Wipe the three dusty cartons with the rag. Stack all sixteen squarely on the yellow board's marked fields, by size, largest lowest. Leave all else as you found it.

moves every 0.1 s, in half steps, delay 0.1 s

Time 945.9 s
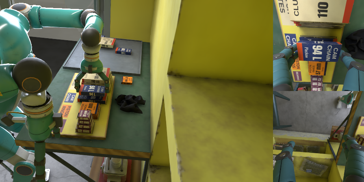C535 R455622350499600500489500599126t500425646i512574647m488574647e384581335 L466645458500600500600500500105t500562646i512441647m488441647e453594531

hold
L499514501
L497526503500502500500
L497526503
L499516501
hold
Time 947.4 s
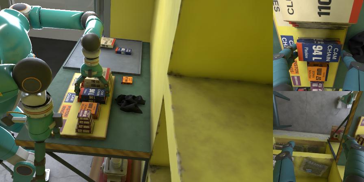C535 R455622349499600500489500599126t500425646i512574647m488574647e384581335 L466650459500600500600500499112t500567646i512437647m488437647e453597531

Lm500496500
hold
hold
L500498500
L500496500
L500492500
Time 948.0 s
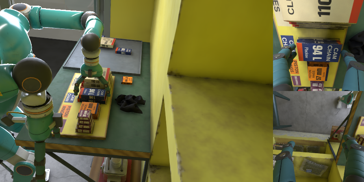C535 R455622349499600500489500599126t500425646i512574647m488574647e384581335 L466650458500600500600500499123t500571645i512431647m488431646e453597531

L500486500
L500476500
L500470500
L500478500
hold
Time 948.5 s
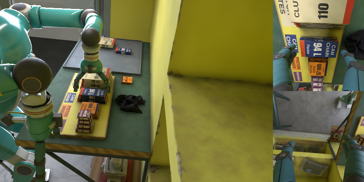C535 R455622349499600500489500599126t500425646i512574647m488574647e384581335 L466644458500600500600500499123t500571645i512431647m488431646e453594531

hold
hold
L502480510500504500500t500491500i500508500m500509500
L505460524500508500500t500487500i500512500m500513500
L511452549500518500500i500511500m500512500
L518458572500528500500t500492500i500511500m500512500
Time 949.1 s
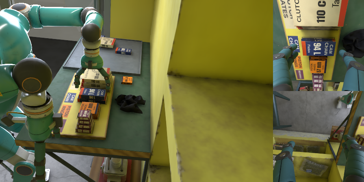C535 R455622349499600500489500599126t500425646i512574647m488574647e384581335 L466638462500600500600500494104t500561646i512440647m488440647e452590536

L521472588500532500500i500511500m500512500
L520488596501534501500t500496500i500511500m500512500
L521496597501536501500t500495500i500511500m500512500
L524496597500538500500t500492500i500505500m500505500
L523498596500536500500t500491500i500505500m500505500
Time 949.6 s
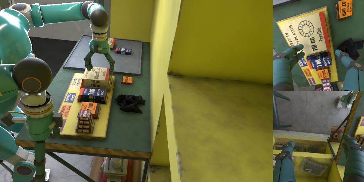C535 R455622349499600500489500599126t500425646i512574647m488574647e384581335 L472633487500600500593500463080t500553646i512455647m488457647e448590558

L521498597501536501500t500491500i500504500
L523498596501536501500t500502500i500501500m500501500
L523502596500536500500t500498500i500505500m500505500
L523506596500536500500i500502500m500501500
L521510597501536499500t500496500e461498556
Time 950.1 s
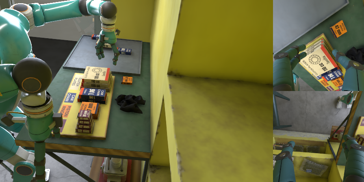C535 R455622349500600500489500599126t500425646i512574647m488574647e384581335 L478633513500600499576500434070t500547646i512459647m488461647e438592576

L523512596501536499500t500496500
L523512596500538500500i500502500m500501500
L523516596500538500500t500491499i500507499m500507499
L521516597500536500500t500498500i500499500m500499500
L521516597501536499500i500498500
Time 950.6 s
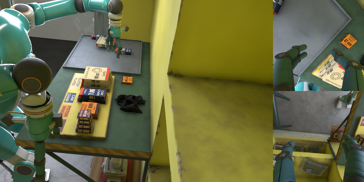C535 R455622350499600500489500599126t500425646i512574647m488574647e384581335 L484637539500600499549499413059t500539646i512464646m488464646e428593588

L523516596501536499500
L523516596501536499500
L523518596500536500500
L521520597501538501500
L523520596503536500500
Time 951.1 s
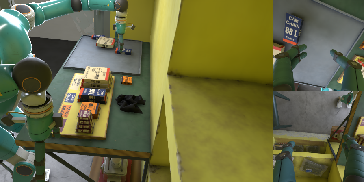C535 R455622349500600500489500599126t500425646i512574647m488574647e384581335 L490641566500600499517499402063t500541646i512460647m488460646e421594594

L521518583501532499500
L516516570501528499500
L510514551501520499500
L507512534500512500500
L505506515500506500500
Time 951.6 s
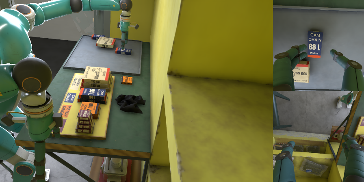C535 R455622350499600500489500599126t500425646i512574647m488574647e384581335 L494645583500600500494500400063t500541646i512460647m488460646e420596595

hold
hold
L499500499
hold
hold
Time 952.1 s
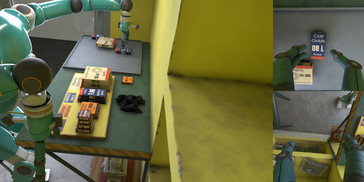C535 R455622349499600500489500599126t500425646i512574647m488574647e384581335 L494646585500600500491500400063t500541646i512460647m488460646e420596595

hold
L500512500
L499526501
L499536501
L500540500
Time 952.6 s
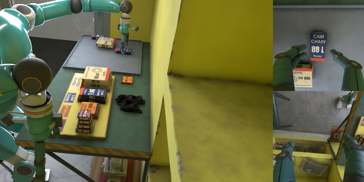C535 R455622350499600500489500599126t500425646i512574647m488574647e384581335 L494651586500600500491500400063t500541646i512460647m488460646e420598595

L500534500
L500522500
L500510500
hold
hold
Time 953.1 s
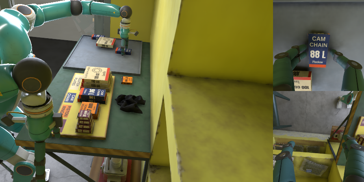C535 R455622349499600500489500599126t500425646i512574647m488574647e384581335 L494656586500600500491500400063t500541646i512460647m488460646e420600595

Lt500496500i500504500m500504500
Lt500488500i500512500m500512500
Li500512500
Lt500493499i500507500m500507500
Lt500495498i500503499
Lt500489496i500508498m500507498
Lt500482495i500513497m500512497
